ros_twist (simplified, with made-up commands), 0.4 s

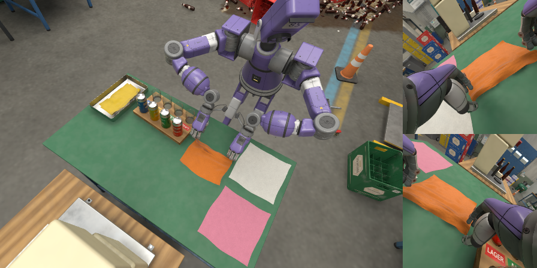R 478 -99 58, 0 1 -100, 100 -2 0, 31, tips 15 24 124, 21 70 125, 4 70 125, -12 70 122. L 480 98 54, 0 0 -100, -100 2 0, 32, tips 15 -24 124, 21 -70 125, 4 -70 125, -13 -70 122. Base. Camera 1026 172 1035, -48 -23 -85, -53 85 6

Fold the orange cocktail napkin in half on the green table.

right_twist: {linear: {x: 0.000, y: 0.003, z: -0.035}, angular: {x: -0.01, y: 0.05, z: 0.00}}
right_gripper: {position: 0.031}
right_thumb: {thumb_x: 0.000, thumb_y: 0.000, thumb_z: 0.000}
right_index: {index_x: 0.000, index_y: 0.000, index_z: 0.000}
right_middle: {middle_x: 0.000, middle_y: 0.000, middle_z: 0.000}
right_ring: {ring_x: 0.000, ring_y: 0.000, ring_z: 0.000}
left_twist: {linear: {x: -0.001, y: 0.000, z: -0.033}, angular: {x: 0.01, y: 0.04, z: 0.00}}
left_gripper: {position: 0.032}
left_thumb: {thumb_x: 0.000, thumb_y: 0.000, thumb_z: 0.000}
left_index: {index_x: 0.000, index_y: 0.000, index_z: 0.000}
left_middle: {middle_x: 0.000, middle_y: 0.000, middle_z: 0.000}
left_ring: {ring_x: 0.000, ring_y: 0.000, ring_z: 0.000}
cmd_vel: {linear: {x: 0.000, y: 0.000}, angular: {z: 0.000}}
